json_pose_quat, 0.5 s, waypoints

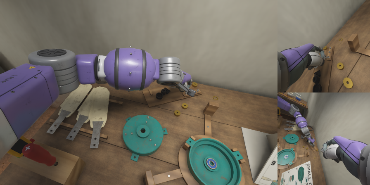R 460 -330 453, 1 1 -100, 61 79 1, 0, tips 33 78 94, 28 106 124, 6 40 64, -10 38 58. L 582 -32 55, 8 -3 -100, -91 40 -9, 0, tips 33 -78 94, 28 -110 122, 6 -40 64, -10 -38 59. Base. Head 17 49. Camera 168 23 488, 63 19 -75, 29 -96 0
{"right": {"position": [0.460, -0.330, 0.453], "rotation": [0.002, 0.322, 0.947, 0.004], "gripper": 0.000, "thumb": [0.033, 0.078, 0.094], "index": [0.028, 0.106, 0.124], "middle": [0.006, 0.040, 0.064], "ring": [-0.010, 0.038, 0.058]}, "left": {"position": [0.582, -0.032, 0.055], "rotation": [0.026, -0.546, 0.836, -0.036], "gripper": 0.000, "thumb": [0.033, -0.078, 0.094], "index": [0.028, -0.110, 0.122], "middle": [0.006, -0.040, 0.064], "ring": [-0.010, -0.038, 0.059]}, "base": [0.000, 0.000, 0.000], "head": [0.298, 0.851]}

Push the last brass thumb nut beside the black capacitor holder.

{"right": {"position": [0.460, -0.330, 0.454], "thumb": [0.033, 0.078, 0.095], "index": [0.029, 0.110, 0.121]}, "left": {"position": [0.643, -0.068, 0.032], "rotation": [0.032, -0.557, 0.829, -0.045], "index": [0.028, -0.110, 0.121]}}
